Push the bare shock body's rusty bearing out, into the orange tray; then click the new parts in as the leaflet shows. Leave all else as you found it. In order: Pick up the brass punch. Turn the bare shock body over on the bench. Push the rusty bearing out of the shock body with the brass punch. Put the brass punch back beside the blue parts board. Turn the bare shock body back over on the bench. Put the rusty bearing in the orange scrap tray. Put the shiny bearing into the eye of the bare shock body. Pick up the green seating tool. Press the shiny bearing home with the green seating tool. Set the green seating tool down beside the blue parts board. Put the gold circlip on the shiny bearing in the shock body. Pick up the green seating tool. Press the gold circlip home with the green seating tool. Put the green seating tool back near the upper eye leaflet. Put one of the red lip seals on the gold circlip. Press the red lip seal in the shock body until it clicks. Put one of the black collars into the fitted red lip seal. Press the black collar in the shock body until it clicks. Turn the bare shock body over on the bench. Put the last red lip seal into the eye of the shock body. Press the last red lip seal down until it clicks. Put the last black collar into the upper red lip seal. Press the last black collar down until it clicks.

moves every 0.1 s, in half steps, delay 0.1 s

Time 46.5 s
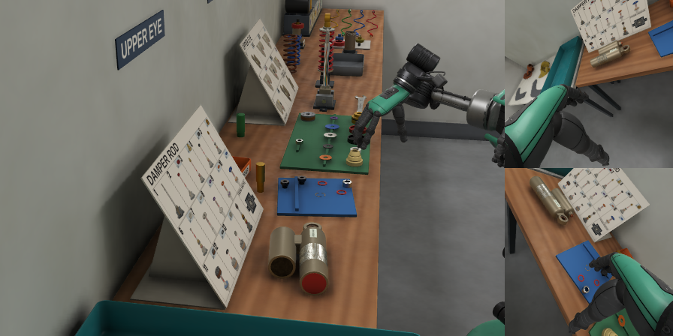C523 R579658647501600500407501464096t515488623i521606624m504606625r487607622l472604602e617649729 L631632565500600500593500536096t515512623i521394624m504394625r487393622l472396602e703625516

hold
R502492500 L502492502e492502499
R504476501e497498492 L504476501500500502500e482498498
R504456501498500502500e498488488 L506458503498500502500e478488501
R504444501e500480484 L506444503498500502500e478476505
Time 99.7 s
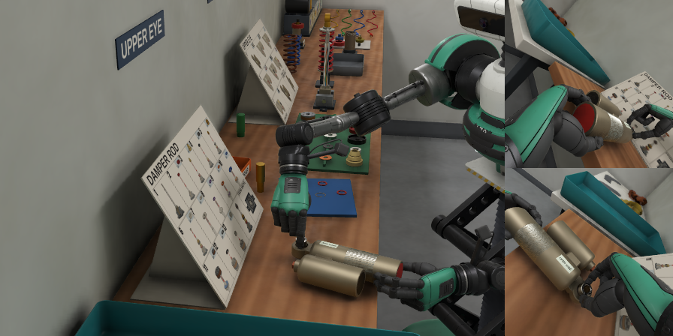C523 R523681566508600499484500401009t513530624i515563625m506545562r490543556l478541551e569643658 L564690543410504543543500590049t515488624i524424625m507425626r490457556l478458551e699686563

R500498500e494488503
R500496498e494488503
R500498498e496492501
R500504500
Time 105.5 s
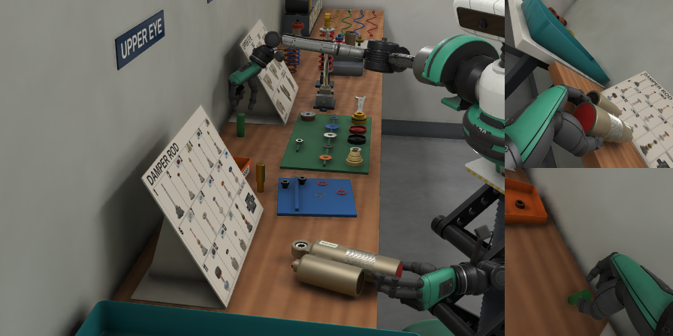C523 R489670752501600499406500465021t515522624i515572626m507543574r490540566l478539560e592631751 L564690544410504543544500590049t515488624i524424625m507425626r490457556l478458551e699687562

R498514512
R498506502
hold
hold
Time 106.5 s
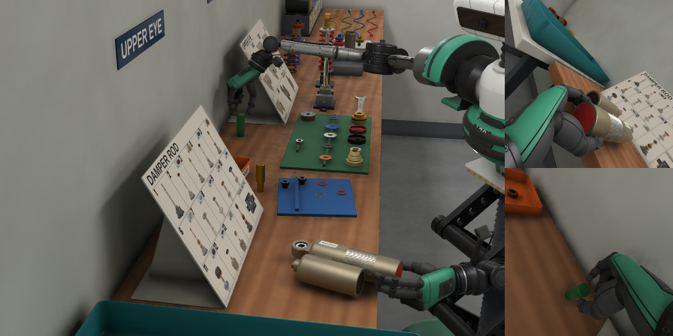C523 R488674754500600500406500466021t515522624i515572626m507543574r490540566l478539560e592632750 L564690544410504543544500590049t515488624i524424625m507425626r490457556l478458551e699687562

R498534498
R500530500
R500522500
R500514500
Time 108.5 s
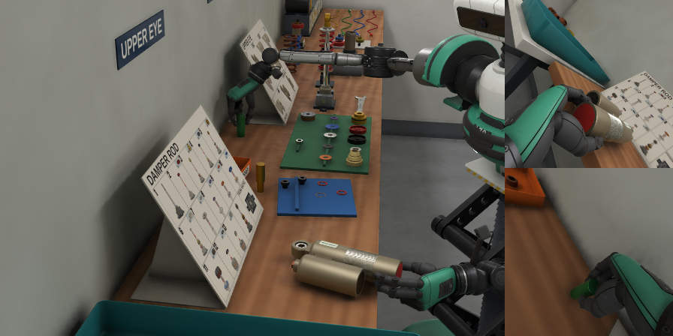C523 R488682754500600500406500466011t515528624i516564625m507544567r490540560l479540554e591634750 L564690543410504543544500590049t515488624i524424625m507425626r490457556l478458551e699687562

R502490500
R503480494
R506470485m500501498r500501499l500501498
R512464466 Li496525492m500519493
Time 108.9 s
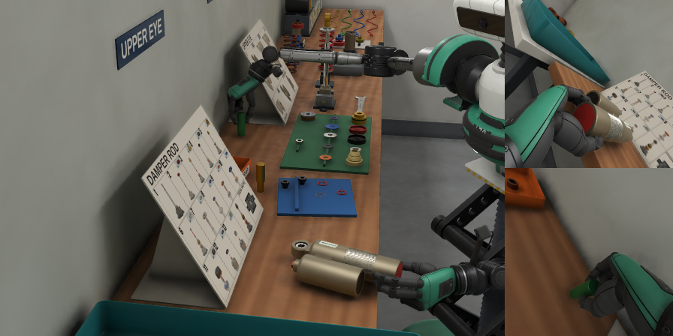C523 R488679752500600500406500466011t515528624i516564625m507544564r490541557l478541552e592633750 L564690544410504543544500590049t515488624i524424625m507425626r490457556l478458551e699687562

R519462443
R528464422500498502500t502517495r499501499
R534470405500496500500
R539474394498496500500
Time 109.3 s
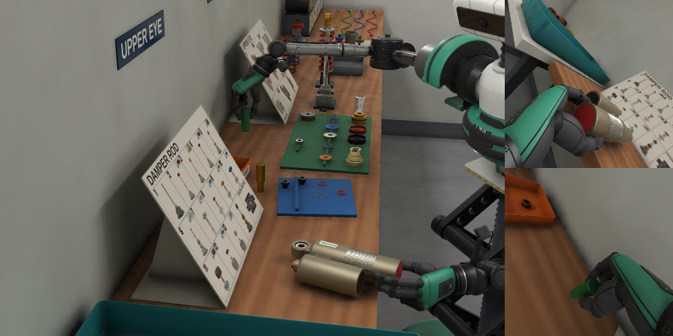C523 R493673738500600501406500465011t515528624i516564625m507545563r490542556l478542551e599626755 L564690544410504544544500590049t515488624i523424625m508425625r490457556l478458551e699687562

R538476390498496500500
R541476392498496500500
R539476392498496500500
R536478391498496500500
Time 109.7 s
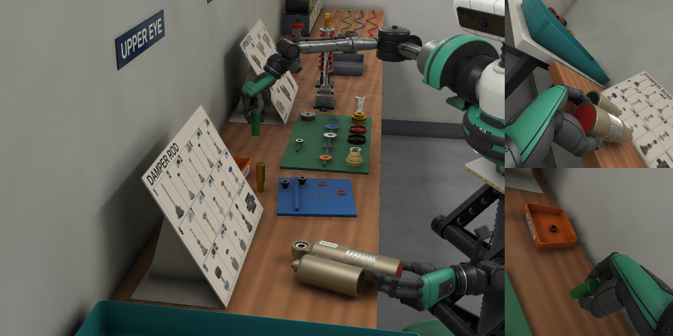C523 R501669719500600500407500463011t515528624i516564625m507545563r489542556l478542551e602622756 L564690544410504544544500590049t515488624i523424625m508426625r490457556l478458551e699687562

R532482389500496500500
R528486388500496498500
R524492386500496498500
R522496384498496500500e454544474
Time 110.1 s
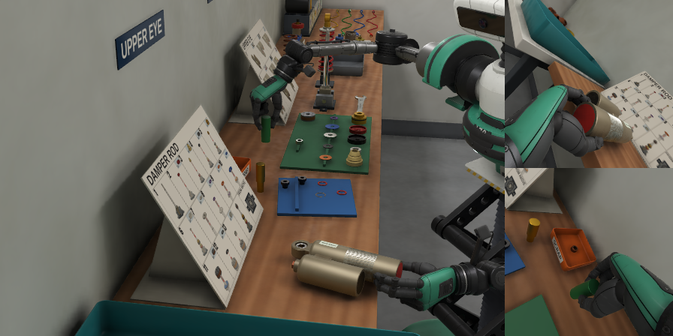C523 R508666694500600500408500460011t515528624i516564625m507545563r489542556l478542551e597627754 L564690544410504544544500590049t515488624i523424625m508426625r490457556l478458551e699687562

R519498383498496500500e449546466
R519498383498496500500e444550457
R519498383500496500500
R520500385500496500500
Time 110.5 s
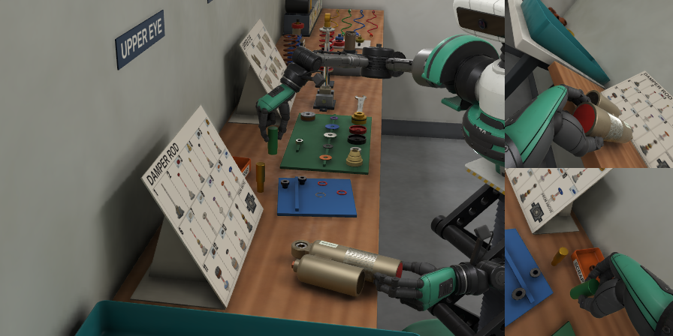C523 R512666671500600500409500458011t515528624i516564625m507545563r489542556l478542551e587637746 L564690544410504544544500590049t515488624i523424625m508426625r490457556l478458551e699687562

R520500385500496500500
R522500384500496500500
R522498384500496500500
R522498384
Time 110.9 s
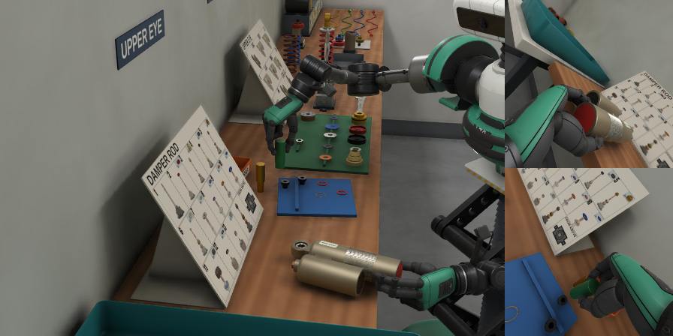C523 R516666648500600500410500455011t515528624i516564625m507545563r489542556l478542551e575645731 L564690544410504544544500590049t515488624i523424625m508426625r490457556l478458551e699687562

R519498383500496500500
R519498383e458510411
R520500385500496500500
R520498385498496500500
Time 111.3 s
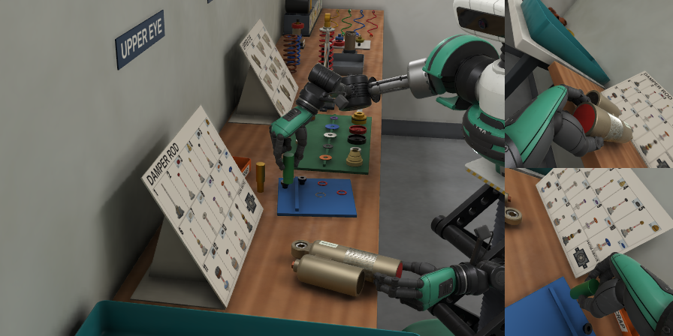C523 R520666625500600500411500454011t515528624i516564625m507545563r489542556l478542551e567648712 L564690544410504544544500590049t515488624i523424625m508426625r490457556l478458551e699687562

R516500385498496500500
R509498384500496502500
R503500385500496502500
R501500383
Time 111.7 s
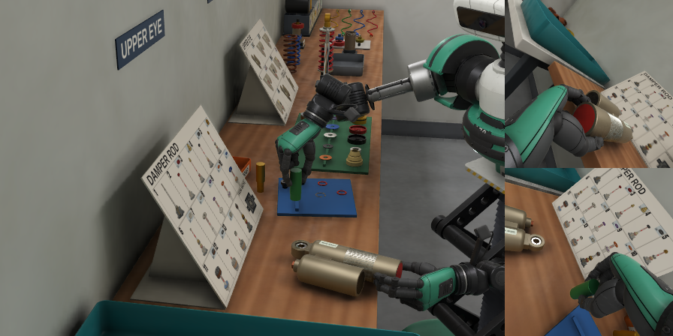C523 R523666602500600500413500451011t515528624i516564625m507545563r489542556l478542551e563648691 L564690544410504544544500590049t515489624i523424625m508426625r490457556l478458551e699687562

R497500383498496500500e497476398
R497500383
R496500388500496500500
R498506402
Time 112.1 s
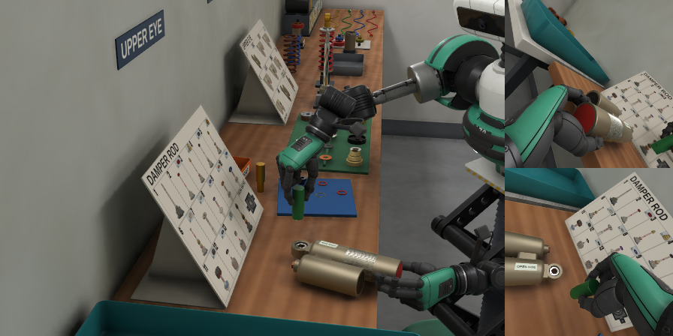C523 R522666579501600501414501449011t515528624i516564625m507545563r489542556l478542551e564643670 L564690544410504544544500590049t515488624i523424625m508426625r490457556l478458551e699687562

R496508420498496502500
R497512446
R496512472
R497510490
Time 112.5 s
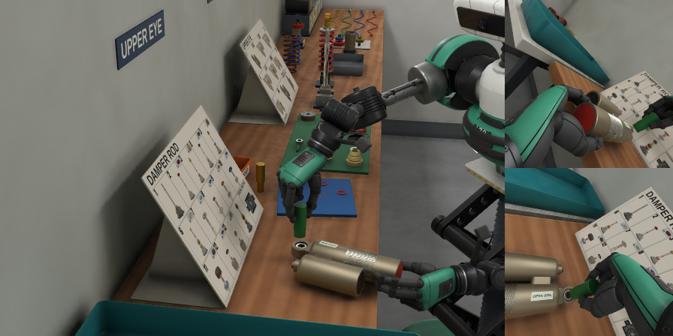C523 R522668566500600500415500448011t515528624i516564625m507545563r489542556l478542551e568640659 L564690543410504544544500590049t515489624i523424625m508426625r490457556l478458551e699687562

hold
hold
hold
R502502502
R504506501502500502500
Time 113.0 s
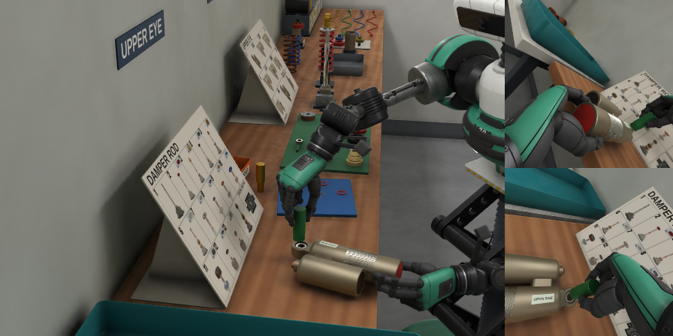C523 R522669566500600500415500448011t515528624i516564625m507545563r489542556l478542551e568641659 L564690544410504544544500590049t515489624i523424625m508426625r490457556l478458551e699687562

R508512501
R508516501502500502500t503517495i502484495r500501500
R506516501
R502512502500500502500 Lt503456488i497524494
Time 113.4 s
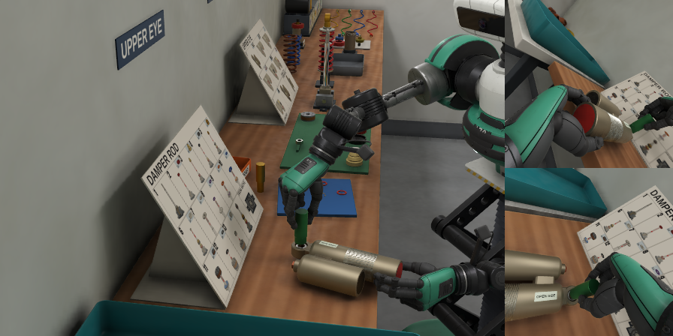C523 R523672567499600501415500448011t516528624i516564625m507545563r490542556l478542551e568642659 L564690543410504544544500590049t515488624i523424625m508426625r490457556l478458551e699687562

R502508500
R502506500
R502504500
hold
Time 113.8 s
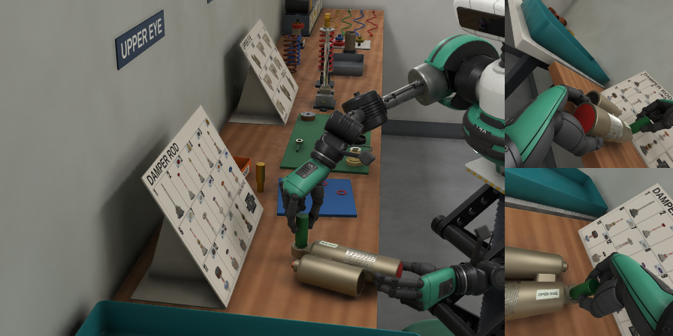C523 R523674567498600501415499448011t517528624i516564625m507545563r490543556l478542551e568643660 L564690543410504544544500590049t515489625i524424625m508426625r490457556l478458551e699687562

hold
R498498500t501521493i503480493
Rt503533487i506468486m500500501l501500501
R498504500t503539482i507463481
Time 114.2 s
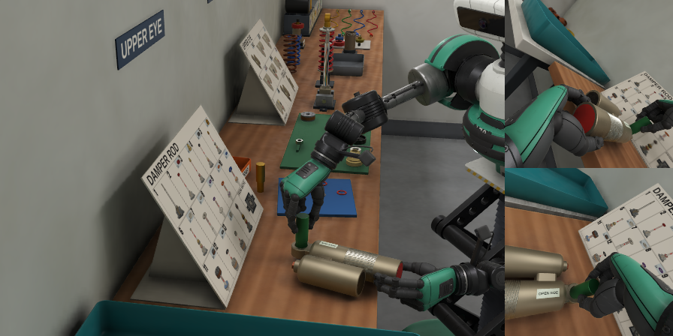C523 R523674567498600501415499448011t517529624i515564625m507545563r490543556l478542551e568643659 L564690543410504543543500590049t515489625i524424625m508426625r490457556l478458551e700687562

R500510500i508462480
R500514502t503539481m500500499
R500520502l500500499
R498524502
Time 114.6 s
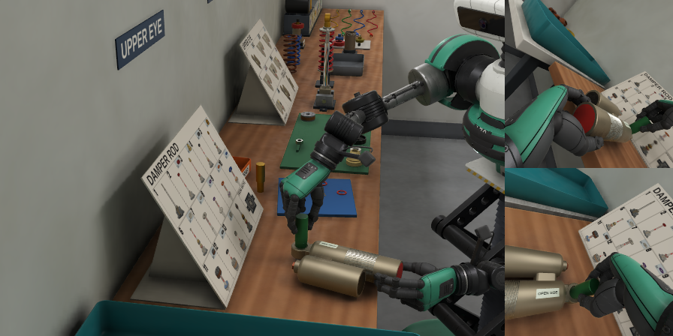C523 R523674566498600500415498447009t517530624i515565625m507545563r490543556l478542551e568644660 L564690543410504543543500590049t515488625i524424625m508425625r490457556l478458551e700687563

R499528504
R497534504
R495538507
hold
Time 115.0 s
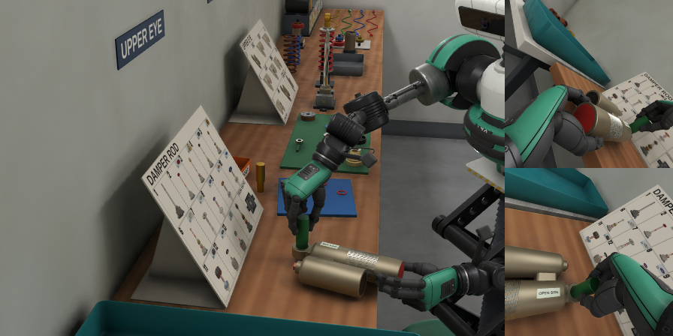C523 R524674566497600500415497447009t517531623i515566625m507545562r490543556l478542551e568644660 L565690543410504543543500590049t515488625i524424625m508425625r490457556l478458551e700687563

R493538507
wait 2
R493538509
R493534509t502530487i507465484
R493528509t501526490i505470488
R495514507t501522492i505473490
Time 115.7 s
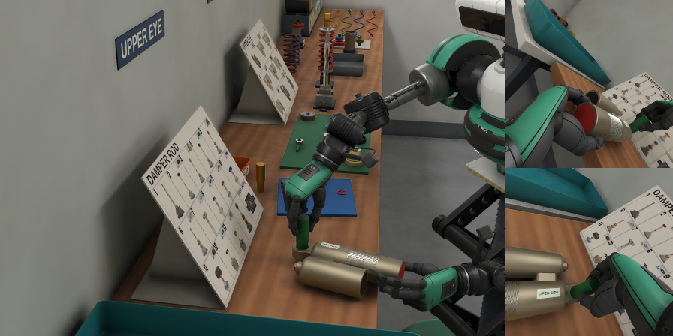C523 R524674566497600499415497447009t517531623i515566625m507545562r490543556l478542551e568644660 L565690543410504543543500590049t515488625i524424625m508426625r490457556l478458551e700687563

R499494504t500520493i503476491e496488499
R507476507t499518494i500477492e493484505
R520458518t501517495i500479493
R539452537500498498500t501517495i503481494
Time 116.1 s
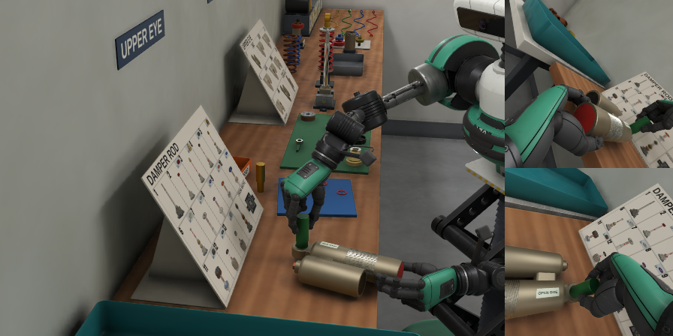C523 R524672567498600501415499448010t517530624i515565625m507545562r490543556l478542551e567642661 L564690543410504543543500590049t515489625i524424625m508426625r490457556l478458551e700687563

R554464560500496498500t501517495
R566486574500496498500i502483495
R571506584500496498500t501517495
R573524583500496498500t500516495i503484495e497538587
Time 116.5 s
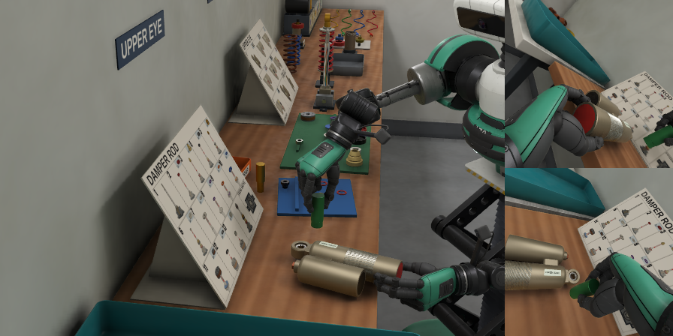C523 R534666577498600500416499446011t517529624i515565625m507545562r490543556l478542551e564645671 L564690543410504543543500590049t515488625i524424625m508426625r490457556l478458551e700687563

R573538583500496498500e503536588
R566544572
R552544560501498496500
R535538540501498496500
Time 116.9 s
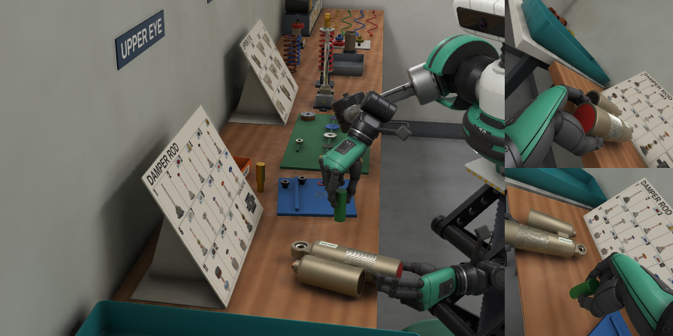C523 R548672594498600499417498444011t516529624i516565626m507545562r490543556l478542551e565653688 L564690543410504543543500590049t515488625i524424625m508426625r490457556l478458551e700687563

R521528524
R509516509
hold
hold
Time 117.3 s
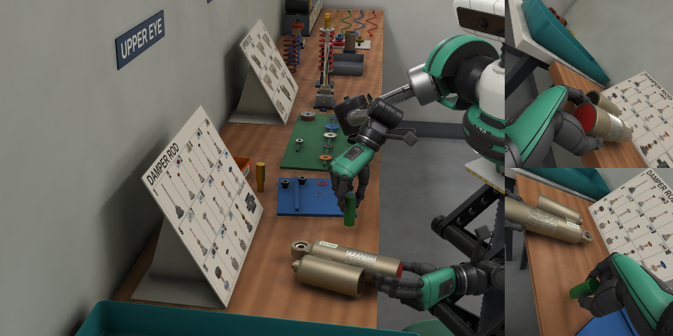C523 R553678599500600500418500443011t516529624i516565626m507545562r490543556l478542551e567657694 L564690543410504543543500590049t515489625i524424625m508426625r490457556l478458551e699687563

hold
R500504500500500502500
R500508500
R498514500502500504500
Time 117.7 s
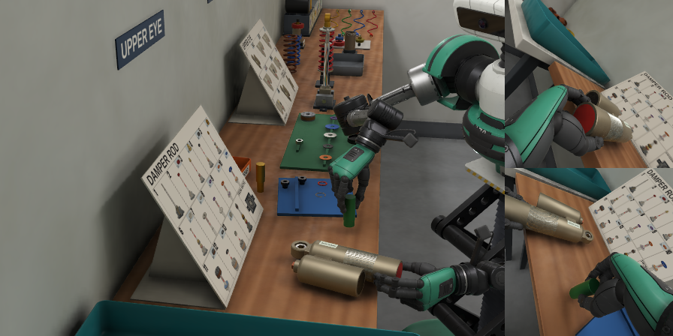C523 R553679599499600500418500443011t516529624i516565626m507545562r490543556l478542551e567657694 L564690543410504543543500590049t515489625i524424625m508426625r490457556l478458551e699687563

R496518501503498506500
R498520500 Lt504455487i498524493m498518494
R500518500501500504500
R500510500
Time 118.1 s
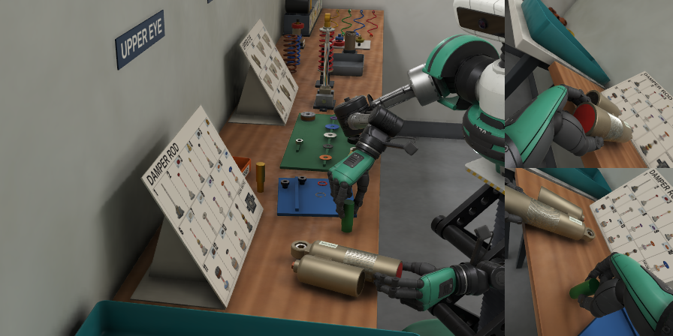C523 R552683600497600501418498443011t516529624i516565626m507545562r490543556l478542551e567658695 L564690543410504543543500590049t515488625i524424625m507426625r490457556l478458551e699687563

R500506500
hold
hold
R500500500
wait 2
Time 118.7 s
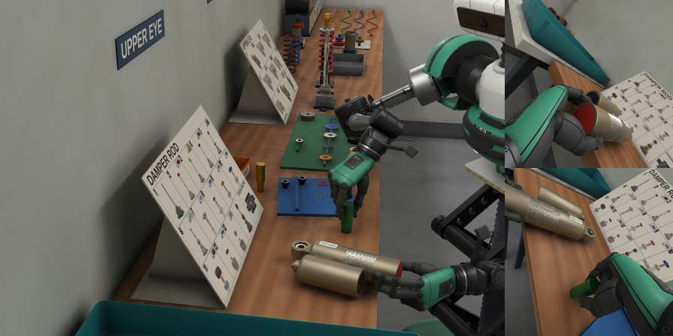C523 R552683600496600501418497443010t516529624i516565626m507545562r490543556l478542551e567658695 L564690543410504543543500590049t515488625i525424625m507426625r490457556l478458551e699687563

hold
R500498500
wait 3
Rt501515496i502485496
R500500500t500507498i501493498
Rt500499500i500500499
Ri500501500
Rt500498500i500501500
Rt500498500i500502500
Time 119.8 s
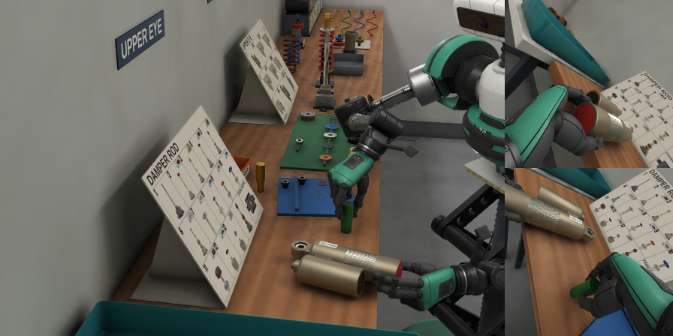C523 R552683600496600501418498443014t516527624i515568626m507545562r490543556l478542551e567658695 L564690543410504543543500590049t515488625i525424625m507426625r490457556l478458551e699687562

Rt500497500i500503500
Rt500496500i500504500m500499505r500500503l500499501
Rm500498507r500498506l501498505
Ri500501500m499499509r500499504l500498504
Rr500498505l501499506
